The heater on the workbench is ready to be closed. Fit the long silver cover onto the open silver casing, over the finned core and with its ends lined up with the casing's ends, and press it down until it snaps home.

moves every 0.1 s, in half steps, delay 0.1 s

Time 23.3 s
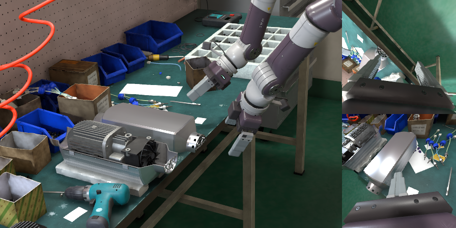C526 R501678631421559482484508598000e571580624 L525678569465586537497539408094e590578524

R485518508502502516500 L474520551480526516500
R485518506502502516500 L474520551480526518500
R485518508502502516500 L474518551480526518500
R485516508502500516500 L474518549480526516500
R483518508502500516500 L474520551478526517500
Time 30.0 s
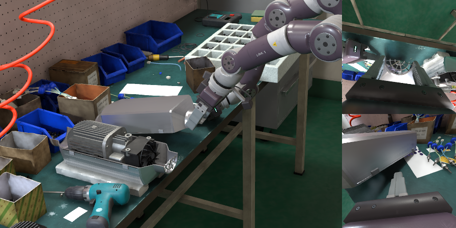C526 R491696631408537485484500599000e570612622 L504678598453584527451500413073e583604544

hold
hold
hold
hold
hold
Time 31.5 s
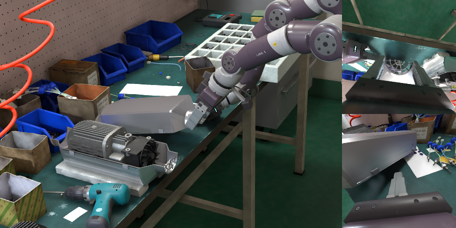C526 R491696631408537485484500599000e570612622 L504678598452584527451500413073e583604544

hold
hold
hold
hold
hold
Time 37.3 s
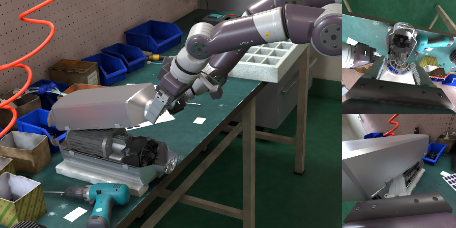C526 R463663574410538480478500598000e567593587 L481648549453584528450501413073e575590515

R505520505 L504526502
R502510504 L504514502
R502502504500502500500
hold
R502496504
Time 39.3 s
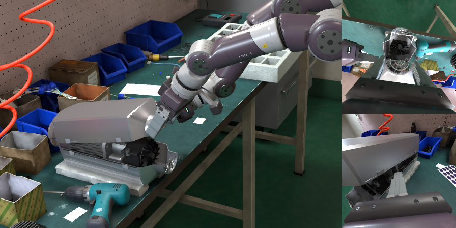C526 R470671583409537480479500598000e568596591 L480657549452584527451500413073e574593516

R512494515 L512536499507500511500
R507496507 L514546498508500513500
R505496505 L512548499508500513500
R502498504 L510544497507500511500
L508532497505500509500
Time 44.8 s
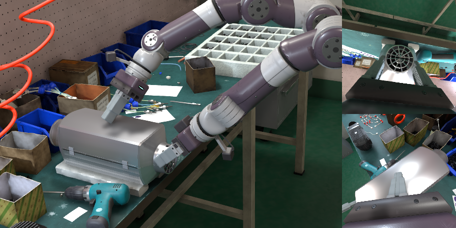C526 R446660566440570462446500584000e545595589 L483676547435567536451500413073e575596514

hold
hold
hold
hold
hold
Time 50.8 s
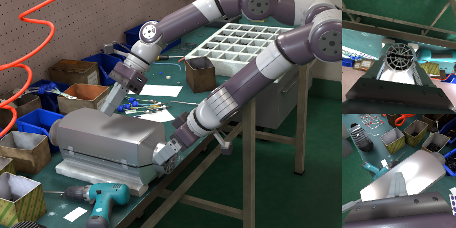C526 R446655566442572462446500584000e547592588 L483674547439571534451500413072e574592514

R504482502 L500472504497500492500
R504484502 L500464504495500491500
R504488504 L498462504493500489500
L500474502
L500492500
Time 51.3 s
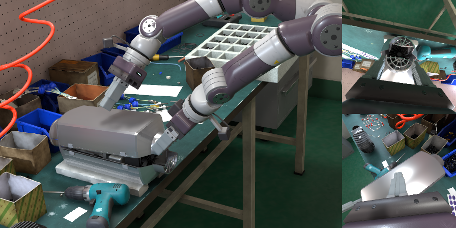C526 R446651566442572462446500584000e547590588 L482667548444577532451500413072e575589515

R502508502 L504514502503500506500
R502516502 L506532501505500509500
R504522504 L506536499505500511500
R504524504 L506532497503500510500
R504524504 L506522497503498508500
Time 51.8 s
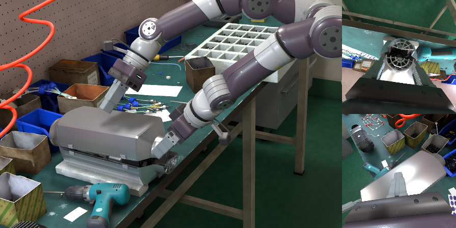C526 R446653566442572462446500584000e547591588 L483671548441573534450500413072e575591514

R504520502 L506516499
R504514502 L506510499500498502500
R504510502 L506508499500498502517
hold
hold
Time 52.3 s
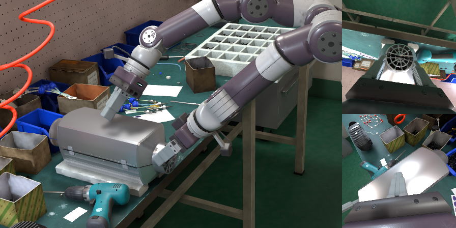C526 R446658566442572462446500584000e546594588 L482675547438570535451500413086e574593514

R504500504 L506502501
hold
hold
hold
hold
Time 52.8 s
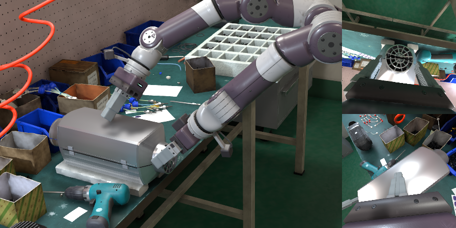C526 R446659566442572462446500584000e546594588 L483675547438570534451500413089e574593514

hold
L506500503
hold
hold
hold
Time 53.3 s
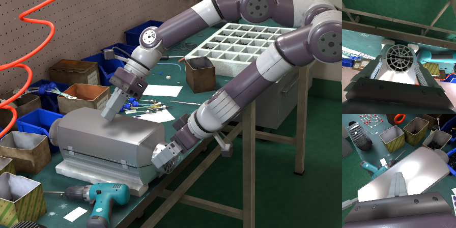C526 R446658566442572462446500584000e546594588 L483675547438570534451500413089e574593514

hold
hold
hold
hold
hold
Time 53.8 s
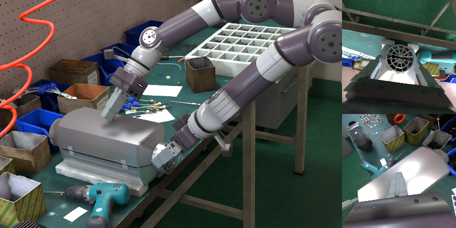C526 R446658566442572462446500584000e546594588 L483675547438570534451500413089e574593514

hold
hold
hold
hold
hold
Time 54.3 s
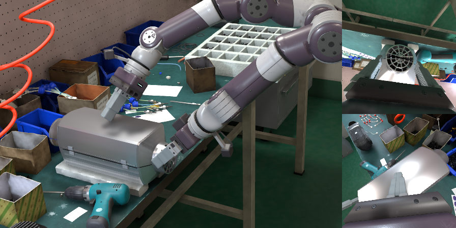C526 R446658566442572462446500584000e546594588 L483675547438570534451500413089e574593514

hold
hold
R504506504
R504512504
R504516502
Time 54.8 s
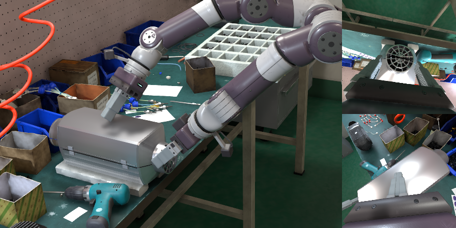C526 R446659566442572462446500584000e546594588 L483675547438570534451500413089e574593514

R504518502
R504524502
R504530504
hold
hold
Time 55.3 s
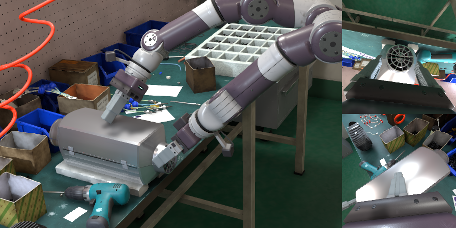C526 R446660566440571462446500584000e545595588 L483675547437570534451500413089e574593514

hold
hold
R506530503
hold
hold
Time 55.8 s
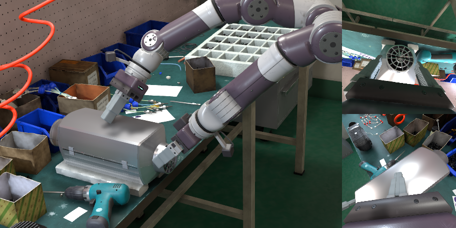C526 R445660566440570462446500584000e545595589 L483675547437570534451500413089e574593514

R506536503
R506542503
R508546503
R508550503
R508552503
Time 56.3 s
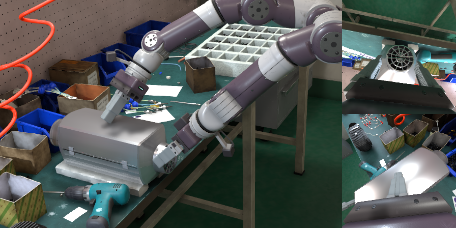C526 R445660566439569462446499584000e545596589 L484675547437570535451500413089e574593514

hold
hold
hold
hold
hold
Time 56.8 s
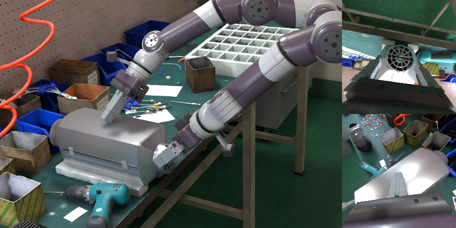C526 R445660566439569461446499584000e545596589 L484675547437570535451499413089e574594515

hold
hold
hold
hold
hold
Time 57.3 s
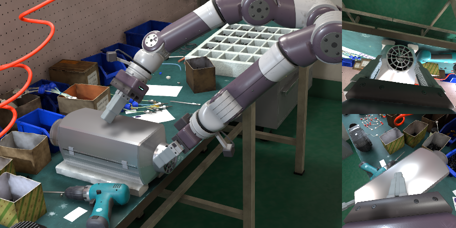C526 R445660566439569461446499584000e545596589 L484675547437570535451499413089e574594515

hold
hold
hold
hold
hold
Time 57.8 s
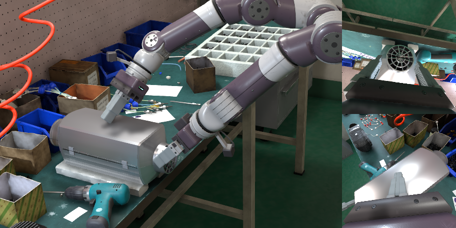C526 R445660567439569461446499584000e545596589 L484675547437570535451500413089e574594514

hold
hold
hold
hold
hold
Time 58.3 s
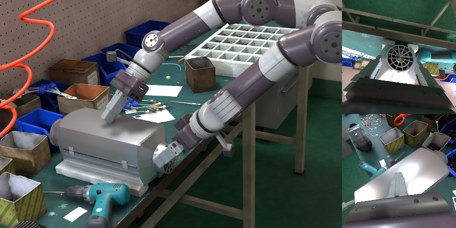C526 R445660567439569461446499584000e545596589 L484675547437570535451500413089e574594514

hold
hold
hold
hold
R508540503
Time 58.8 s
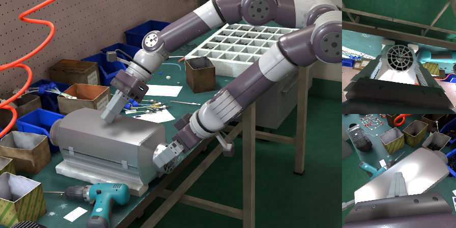C526 R445660567439569461446499584000e545596589 L484675547437570535451500413089e574594514

R508528501
R506516501
R506502501
R508488501
R506476501
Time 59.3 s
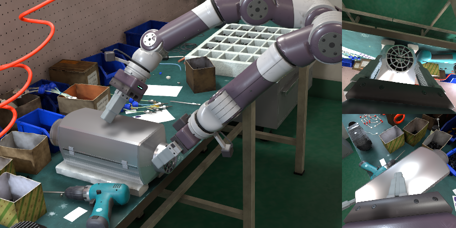C526 R445660567441571462446500584000e546595589 L483675547438570534451500413089e574593514

R506476501
hold
hold
hold
hold
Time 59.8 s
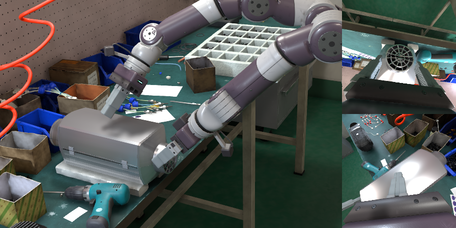C526 R446656566442572462446500584000e546593588 L483675547438570534451500413089e574593514

hold
L506502501
hold
hold
hold
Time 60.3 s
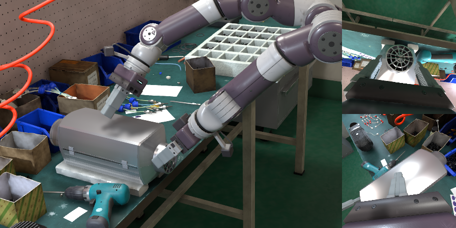C526 R446656566442572462446500584000e546593588 L483675547438570534451500413089e574593514

hold
hold
hold
hold
hold
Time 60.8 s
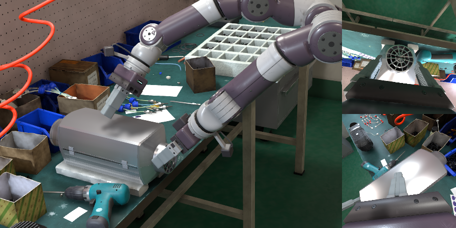C526 R446656566442572462446500584000e546593588 L483675547438570534451500413089e574593514

hold
hold
hold
hold
hold
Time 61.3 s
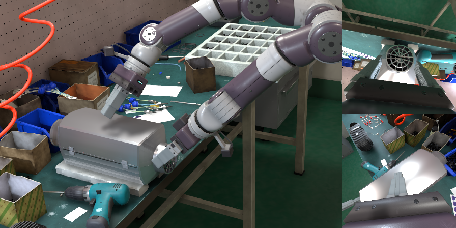C526 R446656566442572462446500584000e546593588 L483675547438570534451500413089e574593514

hold
hold
hold
hold
hold
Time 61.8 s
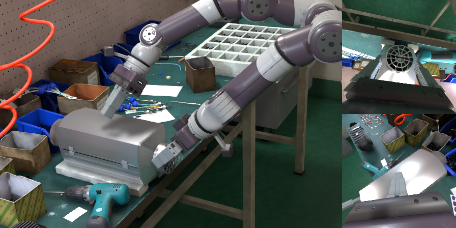C526 R446656566442572462446500584000e546593588 L483675547438570534451500413089e574593514

hold
hold
hold
L504500502500500500496
hold
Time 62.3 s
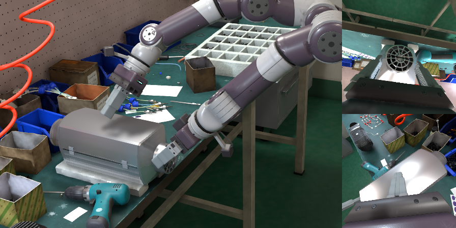C526 R446657566442572462446500584000e546593588 L483675547438570534451500413089e574593514

L504500502500500502496
hold
L506500501500500500496
hold
L504502502500500500496
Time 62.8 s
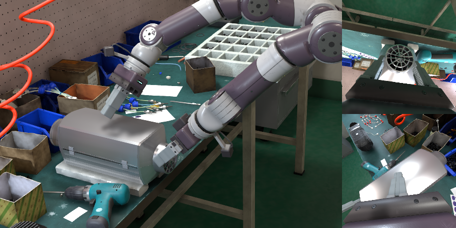C526 R446657566442572462446500584000e546593588 L483675547437570535451500413077e574593514

hold
L506502501500500500496
hold
L506502501500500500496
hold
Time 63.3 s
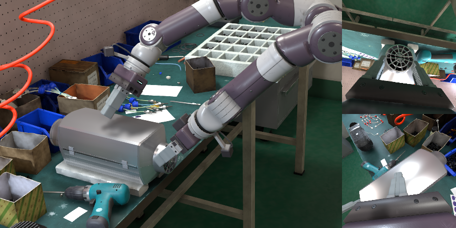C526 R446657566442572462446500584000e546593588 L483675547437570535451500413072e574593514

L504502502500500500505
hold
hold
hold
hold
